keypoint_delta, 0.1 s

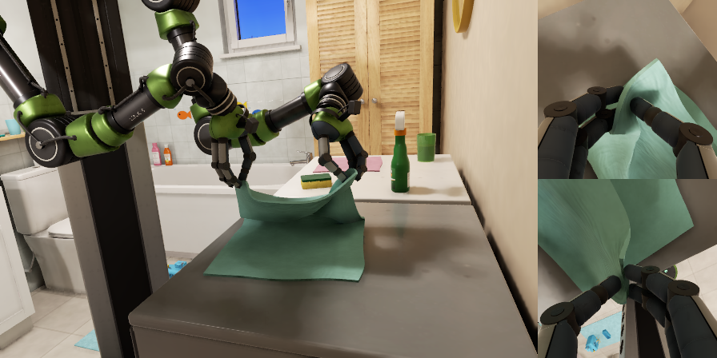R -85 189 767, 0 100 0, -70 0 -72, 2, tips 0 -15 146, 12 5 147, -12 5 148. L 140 193 728, 17 81 -56, -87 -14 -47, 1, tips 0 11 144, 12 -10 145, -12 -4 146. Camera 1191, -2 25 97, 100 9 0

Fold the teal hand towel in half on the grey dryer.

R494513476498500497503500505t500510497i500494497m500491496 L499513470497510514490508509t500497499i500501500m500505498
